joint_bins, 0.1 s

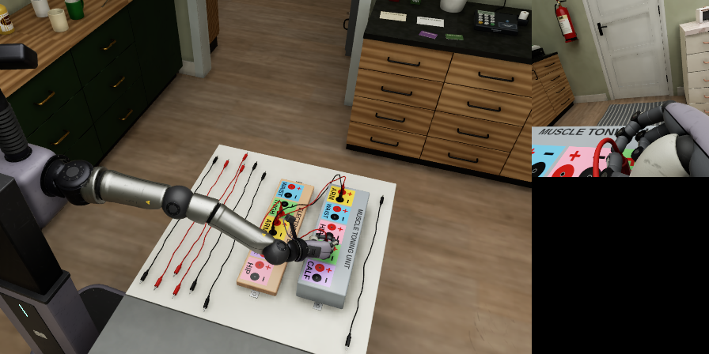R joints 101 78 -33 29 -71 42 149, 278 -821 109, 88 -6 -46, -7 -100 0, 0, tips 16 31 89, 17 43 90, 5 36 57, -8 34 51. Torso joints 723. Base. Camera -590 -944 1185, 67 25 -69, 35 -94 1

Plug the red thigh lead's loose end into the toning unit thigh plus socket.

113 129 141 123 127 128 131 0 128 128 128 128 128 128 128 128 128 128 128 128 128 128 128 128
